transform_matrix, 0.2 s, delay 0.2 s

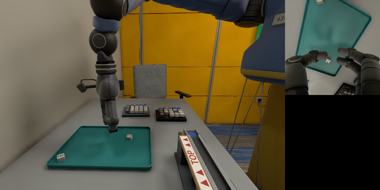R 845 -93 57, -1 0 -100, -2 -100 0, 24, tips 0 -24 159, 15 22 160, -15 23 160. Base. Camera 881 320 286, -32 -90 -29, -94 34 -1
matrix: 1.000 -0.018 -0.012 0.845 -0.017 -1.000 0.002 -0.093 -0.012 -0.002 -1.000 0.057; gripper: 0.024; thumb: 0.000 -0.024 0.159; index: 0.015 0.022 0.160; middle: -0.015 0.023 0.160
base: 0.000 0.000 0.000

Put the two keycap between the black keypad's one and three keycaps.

matrix: 0.998 0.056 0.003 0.956 0.056 -0.998 0.002 -0.060 0.003 -0.002 -1.000 0.043
